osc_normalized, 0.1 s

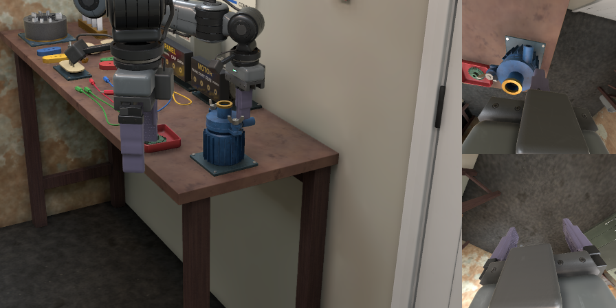R 362 -552 1174, 0 0 -100, 0 -100 0, 94. L 468 129 958, -1 0 -100, 57 -82 0, 0. Base. Camera 557 -1520 1622, -6 90 -42, 100 8 1

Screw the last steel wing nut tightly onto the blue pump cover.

[0.000, 0.000, 0.000, 0.000, 0.000, 0.000, -1.00, 0.003, -0.038, 0.002, 0.000, 0.000, 0.000, 1.00, 0.000, 0.000, 0.000]
